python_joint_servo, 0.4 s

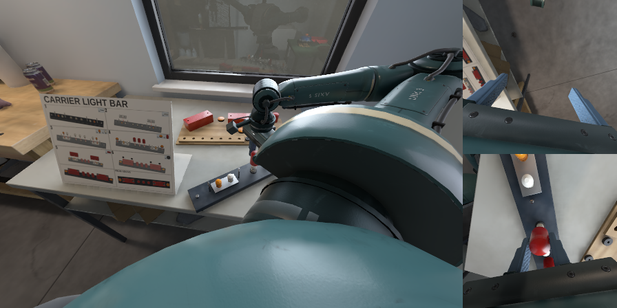R joints 65 110 -73 140 -90 80 -36, 235 -390 100, 0 0 -100, 92 -38 0, 32. L joints 124 42 -108 88 114 -97 44, 482 231 285, 0 0 -100, 0 100 0, 110. Torso joints 345. Base. Head -52 46. Camera 79 -63 474, 43 -55 -72, -78 -62 0
right.servo_j([1.142, 1.917, -1.276, 2.444, -1.563, 1.392, -0.629])
right.gripper.move(0.032)
left.servo_j([2.163, 0.735, -1.881, 1.540, 1.997, -1.687, 0.761])
left.gripper.move(0.110)
torso.move(0.345)
base.move(0.000, 0.000, 0.000)
head.move(-0.899, 0.800)

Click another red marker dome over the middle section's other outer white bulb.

right.servo_j([1.092, 1.895, -1.341, 2.432, -1.646, 1.312, -0.613])
right.gripper.move(0.024)
